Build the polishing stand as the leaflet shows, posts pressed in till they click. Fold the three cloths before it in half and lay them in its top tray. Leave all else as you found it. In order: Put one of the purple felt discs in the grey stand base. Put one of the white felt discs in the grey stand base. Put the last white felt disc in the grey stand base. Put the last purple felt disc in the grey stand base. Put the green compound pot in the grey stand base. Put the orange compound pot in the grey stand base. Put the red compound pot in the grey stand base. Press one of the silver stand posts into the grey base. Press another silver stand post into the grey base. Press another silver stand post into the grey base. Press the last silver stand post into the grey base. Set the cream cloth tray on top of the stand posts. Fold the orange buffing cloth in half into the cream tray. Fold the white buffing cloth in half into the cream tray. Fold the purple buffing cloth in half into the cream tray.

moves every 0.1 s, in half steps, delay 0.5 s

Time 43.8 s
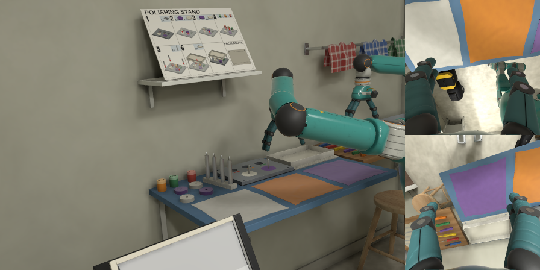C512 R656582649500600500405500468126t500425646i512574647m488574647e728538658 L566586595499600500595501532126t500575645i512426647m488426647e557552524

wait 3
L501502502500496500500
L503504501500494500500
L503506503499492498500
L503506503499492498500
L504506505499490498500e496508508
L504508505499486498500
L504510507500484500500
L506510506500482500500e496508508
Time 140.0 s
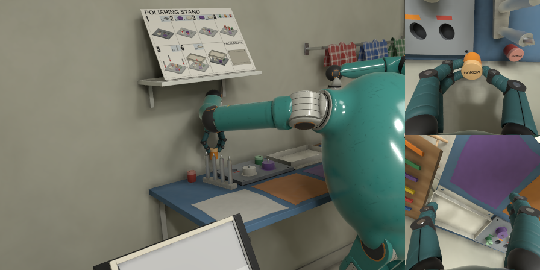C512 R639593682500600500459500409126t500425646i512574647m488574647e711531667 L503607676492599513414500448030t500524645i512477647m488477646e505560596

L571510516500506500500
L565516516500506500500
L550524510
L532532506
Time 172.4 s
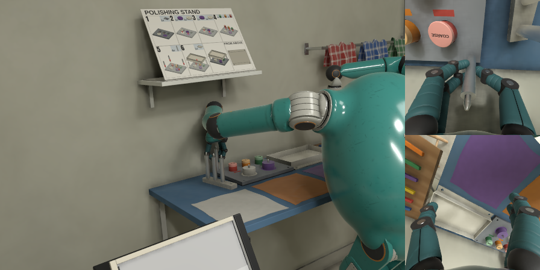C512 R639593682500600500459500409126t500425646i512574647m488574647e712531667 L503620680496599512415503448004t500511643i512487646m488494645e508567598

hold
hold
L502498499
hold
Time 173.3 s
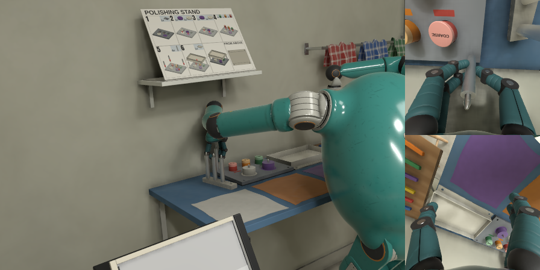C512 R639593682500600500459500409126t500425646i512574647m488574647e712531667 L503619680496599513415503448004t500512644i512487646m488494645e508567598

hold
L500500500
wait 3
Lt500478488i500520491m500515492
Lt500490496i500509497m500507497
Lt500501500i500500501m500499500
Lt500502500i500498500m500498500
Lt500502500i500497500m500497500
Lt500503500i500496500m500496500
Lt500511501i500490500m500485501
Lt500512501i500488500m500480501
Lt500509501i500492500
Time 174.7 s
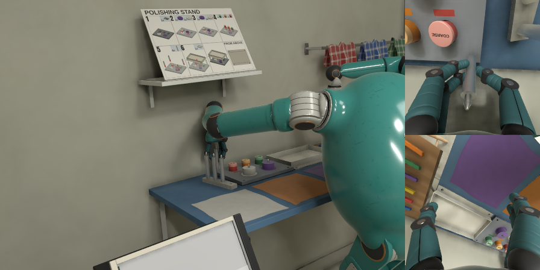C512 R639593682500600500459500409126t500425646i512574647m488574647e712531667 L503619680496599513415503448006t500513644i512486646m488493645e508567599

Li500497500m500493500
Lm500499500
Lt500501500i500501500
hold
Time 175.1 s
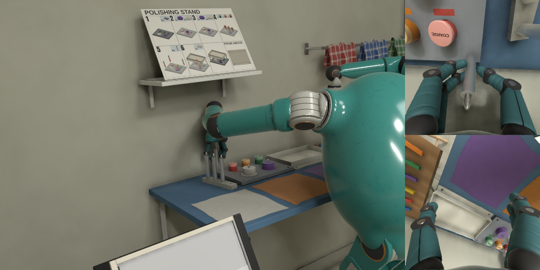C512 R639593682500600500459500409126t500425646i512574647m488574647e712531667 L503619680496599513415503448016t500518645i512481647m488487646e508567599

hold
L504494492
L509488484
L517484475
L523484467t500501500
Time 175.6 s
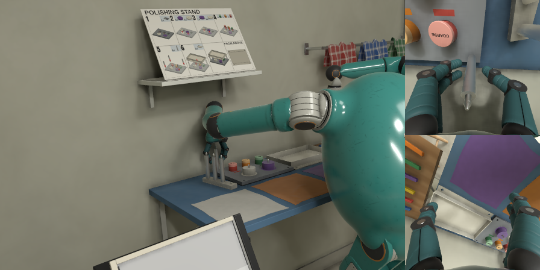C512 R639593682500600500459500409126t500425646i512574647m488574647e712531667 L503619680496599513415503448036t500527645i512474647m488473646e508567599

L531484460
L535484452
L535486448
L534490446
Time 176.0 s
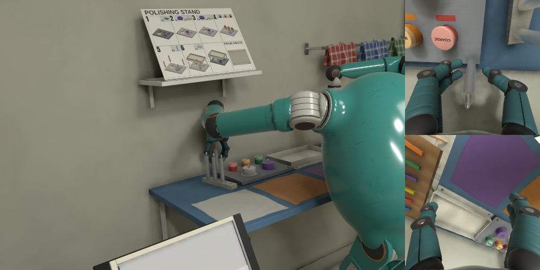C512 R639593682500600500459500409126t500425646i512574647m488574647e712531667 L504618678496599512415503448036t500527645i512474647m488473646e507567597

L534496446
L534500446
L534502446
L533500447i500499500
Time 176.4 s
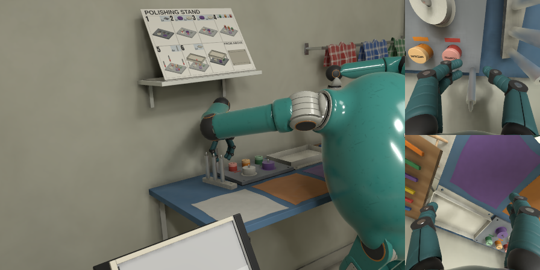C512 R639593682500600500459500409126t500425646i512574647m488574647e712531667 L512614667495599513415503448037t500528645i512474647m488473646e501566587

L534500446
L534500446
L532502445
L526502445
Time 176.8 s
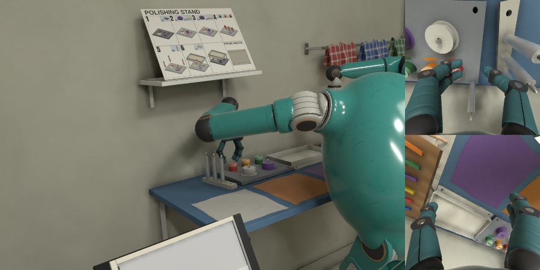C512 R639593682500600500459500409126t500425646i512574647m488574647e712531667 L518614657495599513415503448037t500528645i512474647m488473646e498565581

L507504445503498501500
L484506446506498504500
L464510451506500506500
L453510461506500506500
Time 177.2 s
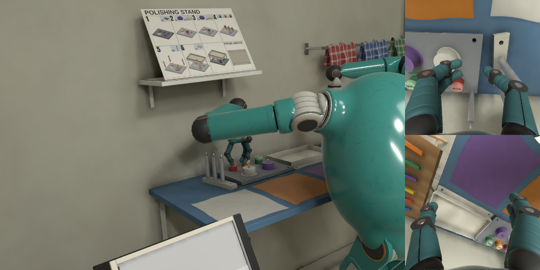C512 R639593682500600500459500409126t500425646i512574647m488574647e712531667 L526614645495599513415502448037t500528645i512473647m488473646e495564573

L446510472507500508500
L444510485507500508500
L453510510
L461508534503500501500
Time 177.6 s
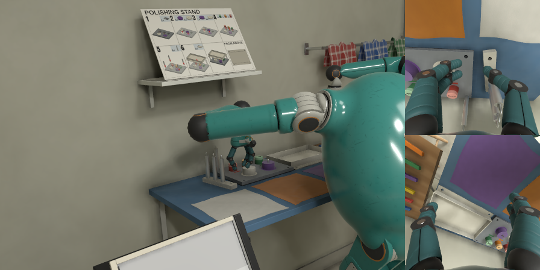C512 R639593682500600500459500409126t500425646i512574647m488574647e712531667 L526615633492598516415502448037t500528645i512473647m488473646e493560562

L472506541
L478504535
L487502523
L492500513
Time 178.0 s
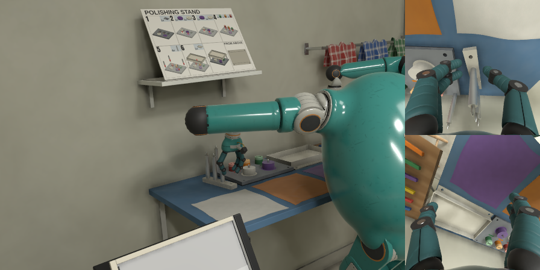C512 R639593682500600500459500409126t500425646i512574647m488574647e712531667 L514617629487597520415500448037t500528645i512473647m488474646e492552550

L496500506
hold
hold
hold
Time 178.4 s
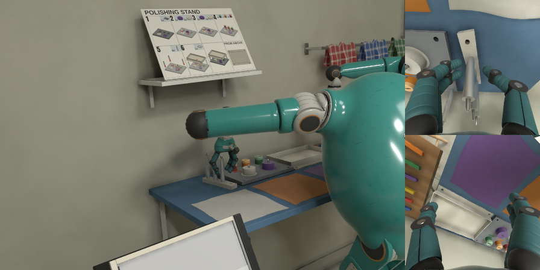C512 R639593682500600500459500409126t500425646i512574647m488574647e712531667 L508618637487597521415500448037t500528645i512473647m488474646e492556554

L501504504t500495500i500505500m500504500
L502506506
Lt500495500i500505500m500504500
Lt500495500i500505500m500504500
L500500500t500495500i500505500m500504500
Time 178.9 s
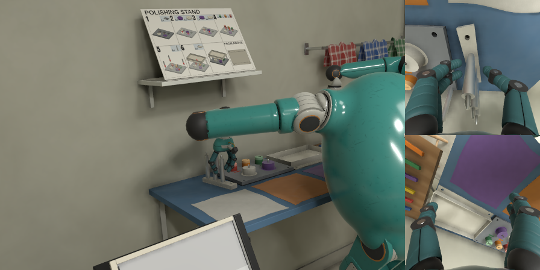C512 R639593682500600500459500409126t500425646i512574647m488574647e712531667 L508618638487597521415500448037t500528645i512473647m488474646e492557555

Lt500495500i500505500m500504500
Lt500495500i500505500m500504500
Lt500495500i500505500m500504500
Lt500495500i500505500m500504500
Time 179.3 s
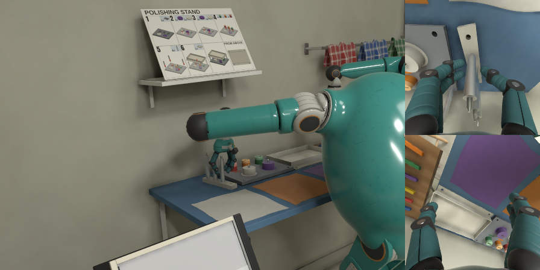C512 R639593682500600500459500409126t500425646i512574647m488574647e712531667 L508619638487597521415500448028t500523645i512478647m488477646e492558556

Lt500495500i500505500m500504500
Lt500501500i500505500m500504500
Lt500501500i500500499m500504501
Lt500494498i500505498m500503499
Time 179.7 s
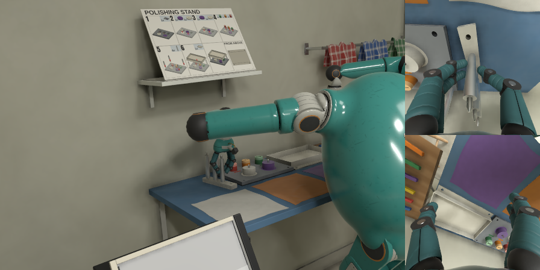C512 R639593682500600500459500409126t500425646i512574647m488574647e712531667 L508619638487597521415500448017t500517645i512484647m488482646e492558556

Lt500481492i500511495m500509496
Lt500473486i500519492m500516492
Lt500480490i500515494m500514494
Li500516494
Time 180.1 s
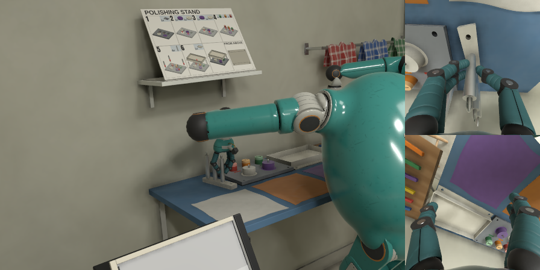C512 R639593682500600500459500409126t500425646i512574647m488574647e712531667 L508619638487597521415500448011t500515646i512487647m488486647e492558556

Li500516493m500515493
hold
hold
L498496501
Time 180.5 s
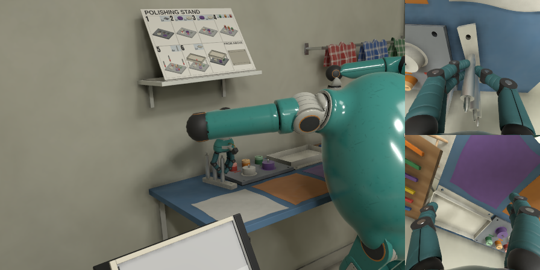C512 R639593682500600500459500409126t500425646i512574647m488574647e712531667 L508619638487597521415500448007t500511645i512488646m488486646e492558556

L498492501
L500486500
L500482500
L500478500
L500476500t500481490i500517493m500516493e499482504
L500478500t500478489i500519492m500518492
L500482500t500476486i500521490m500520490
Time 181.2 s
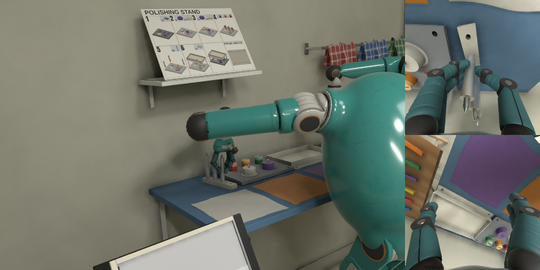C512 R639593682500600500459500409126t500425646i512574647m488574647e712531667 L508619638487597521415500448007t500511645i512488646m488487646e492558556

L500486500t500475486i500522490m500521490
L500494500
L500496500
hold
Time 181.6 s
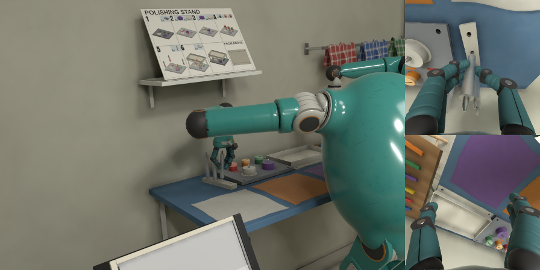C512 R639593682500600500459500409126t500425646i512574647m488574647e712531667 L508614638487597521415500448007t500511645i512488646m488487646e492555556

hold
hold
L506498504
L513494508
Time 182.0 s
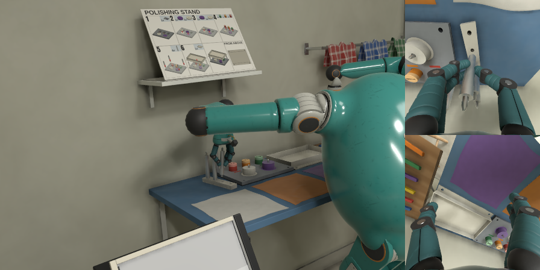C512 R639593682500600500459500409126t500425646i512574647m488574647e712531667 L508611638487597521415500448006t500511645i512488647m488487646e492554556

L524488515
L534482520
L543478526
L549476532
L549480538
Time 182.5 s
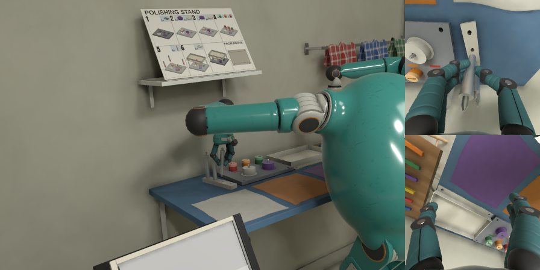C512 R639593682500600500459500409126t500425646i512574647m488574647e712531667 L509611639487597521415500448006t500511645i512488647m488487646e492554557

L545486546499500498500
L540492550499500496500
L537496553498500494500
L537498553
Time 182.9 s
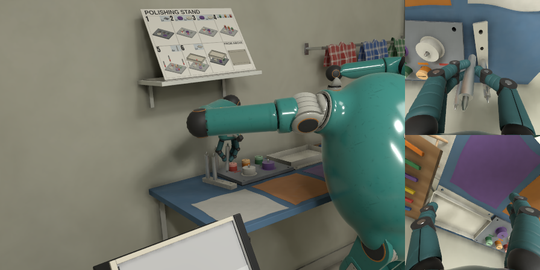C512 R639593682500600500459500409126t500425646i512574647m488574647e712531667 L515607643487597521415500448006t500511645i512488647m488487646e492557563

L538498555499500496500
L538498555499502496500
L535498554501502496500
L535498554501500496500
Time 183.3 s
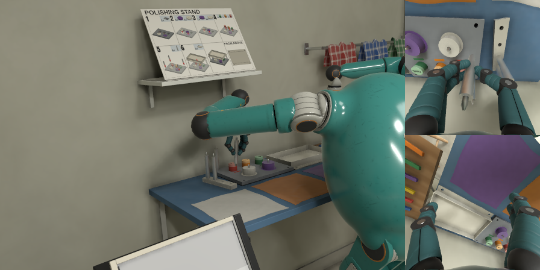C512 R639593682500600500459500409126t500425646i512574647m488574647e712531667 L525604652489597521415501447006t500511645i512488647m488487646e496562576

L535498554
L533498554499500498500
L532498557499500498500
L530498557
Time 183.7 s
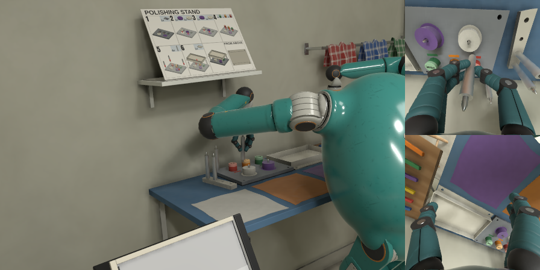C512 R639593682500600500459500409126t500425646i512574647m488574647e712531667 L533604664492598519415503448006t500511645i512488647m488487646e502565590

L528500558
L528502558
L526500559
L526500559
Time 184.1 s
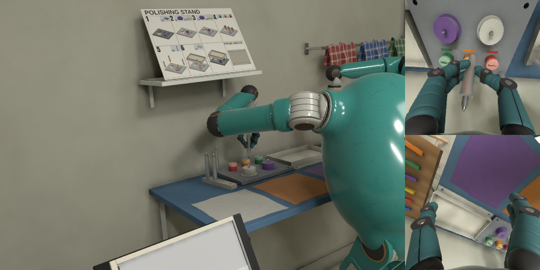C512 R639593682500600500459500409126t500425646i512574647m488574647e712531667 L540604676495598519415505448006t500511645i512488647m488487646e509566602

L528500558
L528502558
L526502559
L523510556
